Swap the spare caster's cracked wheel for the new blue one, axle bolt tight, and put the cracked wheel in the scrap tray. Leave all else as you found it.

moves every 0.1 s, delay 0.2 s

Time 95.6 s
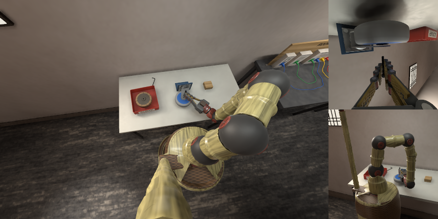C569 R543692355427504568432500427005e591585305

R499502499
hold
hold
hold
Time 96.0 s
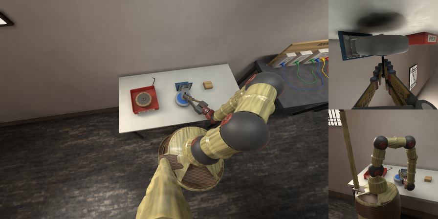C569 R543696354427504568432500427005e593589306

R500499499
R500502499
R500504499
R499504499
R499504499
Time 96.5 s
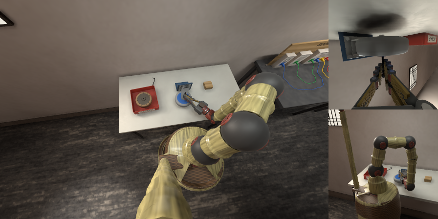C569 R543697355427504568432500427005e593589306

R499505498
hold
R500501499
hold
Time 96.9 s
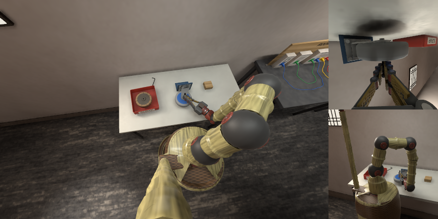C569 R543699354427504568432500427005e594592307

hold
R499498499
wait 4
R499498499
hold
hold
hold
R499499498500500500512
hold
hold
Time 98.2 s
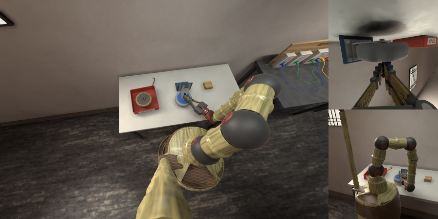C569 R543700354427504568432500427005e594592307

hold
hold
hold
hold
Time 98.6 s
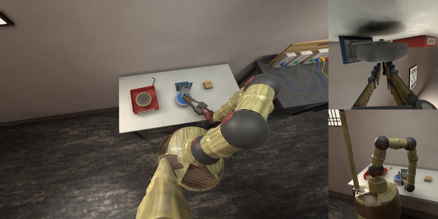C569 R543700354427504568432500427017e594592307

hold
R499499499500500500522
hold
hold
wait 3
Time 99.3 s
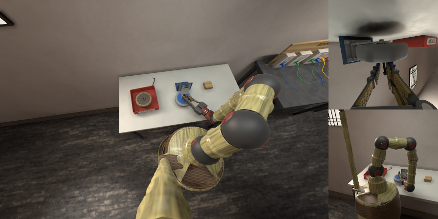C569 R543700354427504568432500427018e594593307

hold
hold
hold
hold
